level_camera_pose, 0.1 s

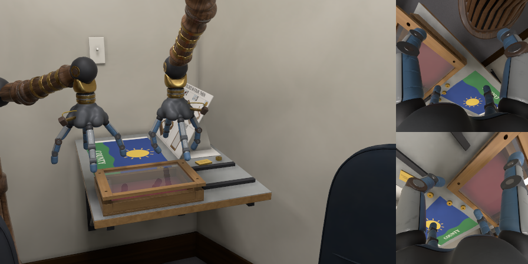R -74 453 1336, 0 100 0, -94 0 -35, 108, tips 0 -66 181, 128 0 172, 0 62 181, -130 0 170. L -353 452 1233, 0 100 0, -94 0 -35, 195, tips 0 110 179, 110 0 179, 0 -109 179, -110 0 179. Base. Camera 587, 0 29 96, 100 -1 0
R482613584500600500406500465108t500500500i500500500m500500500r500500500 L412613558500600500406500465195t500500500i500500500m500500500r500500500 B500500500

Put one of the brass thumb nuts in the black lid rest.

R482613584500600500406500465192t500457498i488500505m500544499r520500509
